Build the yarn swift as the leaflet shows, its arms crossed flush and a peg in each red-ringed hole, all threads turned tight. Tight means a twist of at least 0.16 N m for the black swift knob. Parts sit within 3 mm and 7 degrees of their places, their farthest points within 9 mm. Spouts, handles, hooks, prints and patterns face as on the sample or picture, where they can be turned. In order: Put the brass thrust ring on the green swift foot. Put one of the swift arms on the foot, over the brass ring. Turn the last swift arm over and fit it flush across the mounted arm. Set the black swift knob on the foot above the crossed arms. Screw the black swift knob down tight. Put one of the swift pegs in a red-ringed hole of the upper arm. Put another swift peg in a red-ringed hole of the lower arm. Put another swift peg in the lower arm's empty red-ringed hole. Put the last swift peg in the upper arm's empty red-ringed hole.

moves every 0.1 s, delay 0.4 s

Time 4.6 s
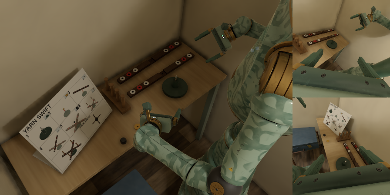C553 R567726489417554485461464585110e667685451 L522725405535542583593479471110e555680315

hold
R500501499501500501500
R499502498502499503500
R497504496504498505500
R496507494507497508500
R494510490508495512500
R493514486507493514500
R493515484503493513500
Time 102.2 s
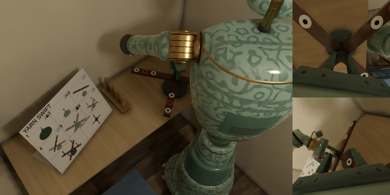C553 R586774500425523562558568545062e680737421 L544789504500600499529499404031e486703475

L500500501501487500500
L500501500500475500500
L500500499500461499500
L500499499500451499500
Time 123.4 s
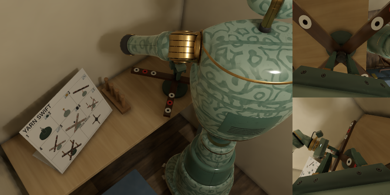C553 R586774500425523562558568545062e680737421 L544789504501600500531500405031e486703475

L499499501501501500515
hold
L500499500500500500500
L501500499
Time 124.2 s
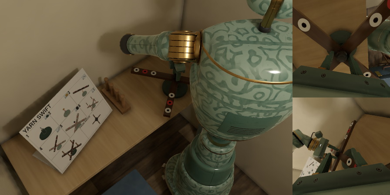C553 R586774500425523562558568545062e680737421 L544789504501600500525500403046e486703475

L499483496501497500500
L497486491502493500500
L494490485503489499500
L492495480504486498500
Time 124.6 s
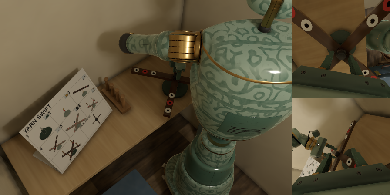C553 R586774500425523562558568545062e680737421 L544785504501600500525500403046e485701475

L491498477505484498500
L490500475506482498500
L489501475506482498500
L488502477505482498500
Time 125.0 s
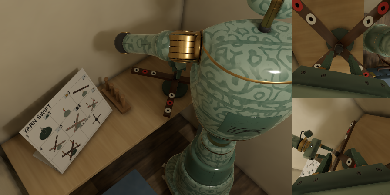C553 R586774500425523562558568545062e680737421 L542780499501600504537503407046e481698473

L487502479505482498500
L486502480506482499500
L484503481506482499500
L483503482505482498500
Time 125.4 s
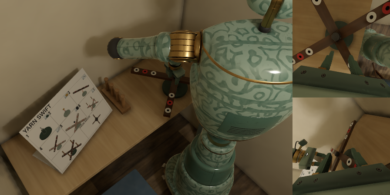C553 R586774500425523562558568545062e680737421 L538780489502599514560510421046e474698464

L482502483505482498500
L481502484506482498500
L481503485506482498500
L480503486506482498500
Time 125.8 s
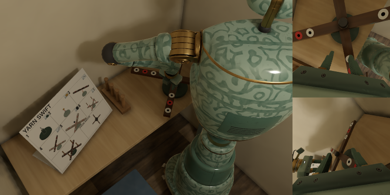C553 R586774500425523562558568545062e680737421 L531781480499597523579514441046e469697455

L478502487505482499500
L477502489505482499500
L476503490506482498500
L475503491506482498500
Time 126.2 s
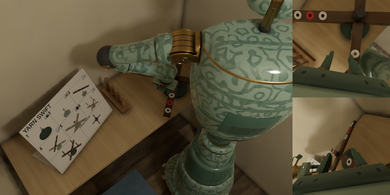C553 R586774500425523562558568545062e680737421 L523782474495595531593516466046e465694447

L474502491506482499500
L473502493506482499500
L472503493505482498500
L471503494505482498500
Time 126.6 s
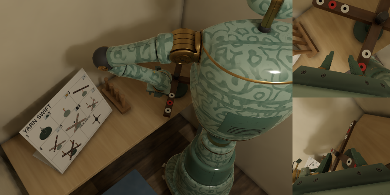C553 R586774500425523562558568545062e680737421 L513783469488592537599515493046e462690441

L471503494506482499500
L470503495506482499500
L470502496506482498500
L469502497505482498500
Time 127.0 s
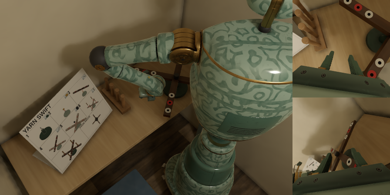C553 R586774500425523562558568545062e680737421 L501784466480589540597512521046e460686438

L470503497505482498500
L473502497505484499500
L478501498504488500500
L485501499502492500500
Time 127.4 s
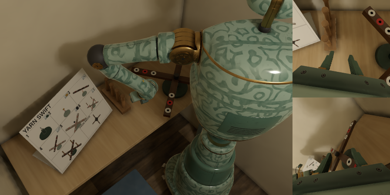C553 R586774500425523562558568545062e680737421 L488785464471586542588506547046e459682436

L491501499501495499500
L495500499501497500500
L498500500501498500500
L499500500
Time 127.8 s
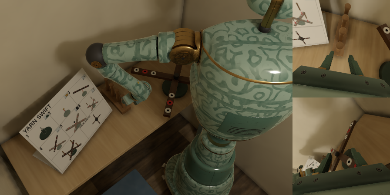C553 R586774500425523562558568545062e680737421 L477786463464584541576501565046e458680435

hold
hold
hold
L498506502
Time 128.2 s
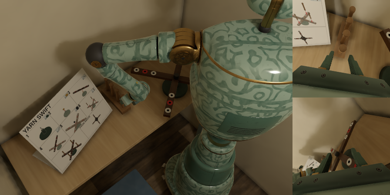C553 R586774500425523562558568545062e680737421 L475786463463584540573500568046e458679435

L495513505
L492521509
L489526512
L491525511
L494519508
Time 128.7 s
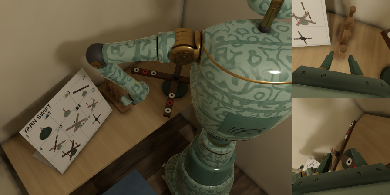C553 R586774500425523562558568545062e680737421 L474788463463584540573500568046e459680435

L496512504
L497506502e502504505
L499503501
hold
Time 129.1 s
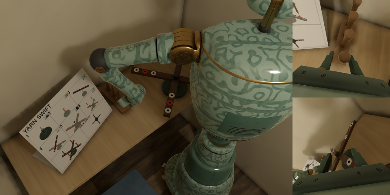C553 R586774500425523562558567545062e680737421 L470799468463584540573500568046e461687436

hold
L500500499
hold
L500500500
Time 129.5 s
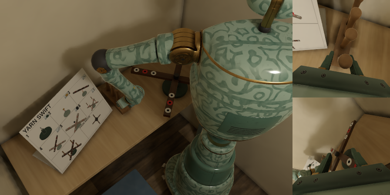C553 R586774500425523562558568545062e680737421 L469801469463584540573500568046e462690438

L500500500500500500460
L500500500500500500460
L500499500500500500461
hold
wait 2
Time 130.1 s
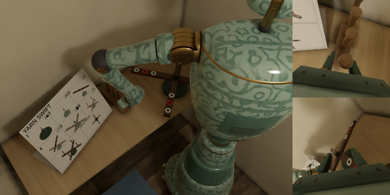C553 R586774500425523562558568545062e680737421 L469802469463584540573500568023e462690438

L500499500
L500494500
L500486500
L501476500
L503469502
L508469508
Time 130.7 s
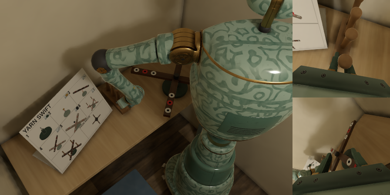C553 R586774500425523562558568545062e680737421 L469801469463584540573500568017e462690438

L515472516
L523477526
L529481532500501500500
L532483535
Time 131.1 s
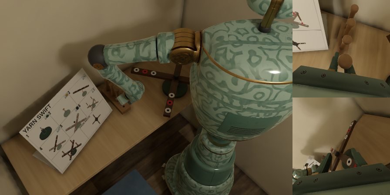C553 R586774500425523562558568545062e680737421 L470792469463584540573500568017e459682437

L533483537
L533483538
L532484538
L531486538501501500500
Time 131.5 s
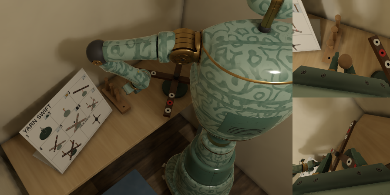C553 R586774500425523562558568545062e680737421 L479782479463584540574500568017e459679438

L529488536
L525496530
L519504523
L512508514
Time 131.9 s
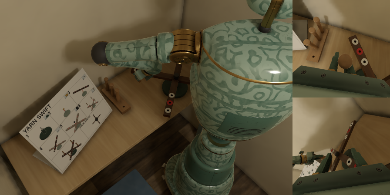C553 R586774500425523562558568545062e680737421 L493775495463584540574500568017e462687445

L506509506
L502508502
L500505500
L500503500
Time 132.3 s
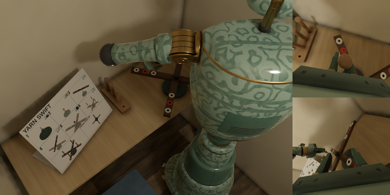C553 R586774500425523562558568545062e680737421 L503773508463584541574500567017e468696452

hold
hold
hold
hold
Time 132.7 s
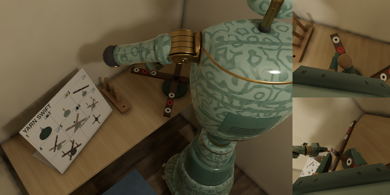C553 R586774500425523562558568545062e680737421 L505777510464584541574500567017e470699454

L495500504
L491500509
L487500515
L485501517
L488505511
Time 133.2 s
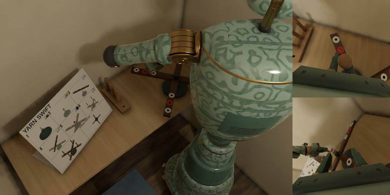C553 R586774500425523562558568545062e680737421 L505777510464584541574500567017e470700454

L494508505
L499509501
L501509500
L500510500
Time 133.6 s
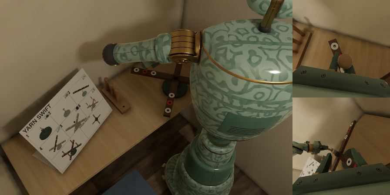C553 R586774500425523562558568545062e680737421 L499778517463584541574500567017e470698455

L500511500
L500511500
L500512499
L500512499
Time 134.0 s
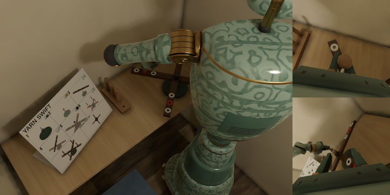C553 R586774500425523562558568545062e680737421 L498782517463584541574500567017e471699455

L500512499e504503504
hold
L500507499
hold
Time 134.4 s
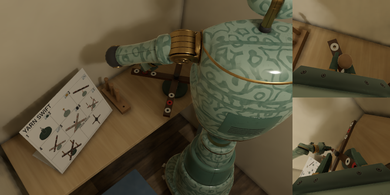C553 R586774500425523562558568545062e680737421 L498786517463583541574499567017e472702455

hold
L500502498499500500500
L500497498
L500494499
L500492499
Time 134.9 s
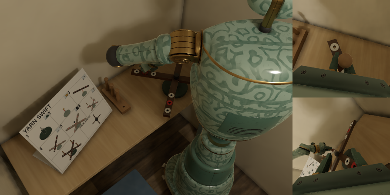C553 R586774500425523562558568545062e680737421 L498787518463583541574499567017e473702456

L500493500
hold
hold
hold
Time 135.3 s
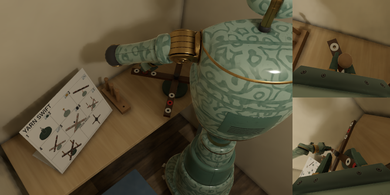C553 R586774500425523562558568545062e680737421 L498785517463584541574500567017e472701456

L500500500500500500529
hold
hold
hold
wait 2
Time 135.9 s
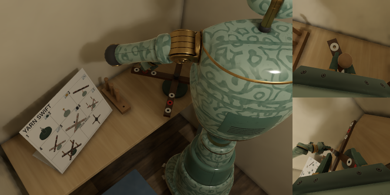C553 R586774500425523562558568545062e680737421 L498784517463584541574500567017e471700456

L502496498
L504490495
L506482491
L509473487
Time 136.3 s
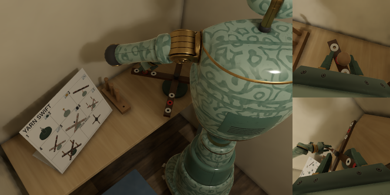C553 R586774500425523562558568545062e680737421 L498784517463584541574500567046e471700456

L509469481
L506470475
L498478470500499500500
L489492468500498500500
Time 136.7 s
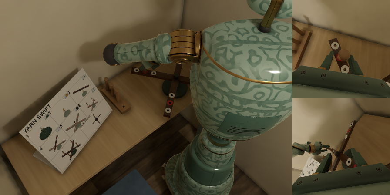C553 R586774500425523562558568545062e680737421 L500778515463584541574500567046e470698455

L480505466500497501500
L472513463500497501500
L467518462500497500500
L465520463500497500500
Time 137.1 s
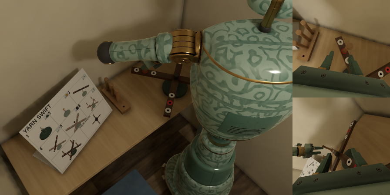C553 R586774500425523562558568545062e680737421 L501768504463584541574499567046e465692451

L463521466500497500500
L462521470500496500500
L464521475
L469518481499497501500
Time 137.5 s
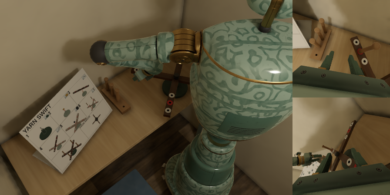C553 R586774500425523562558568545062e680737421 L489773488461583540571500571046e461684443

L477513487
L486507492500499500500
L492504495500499500500
L495502498
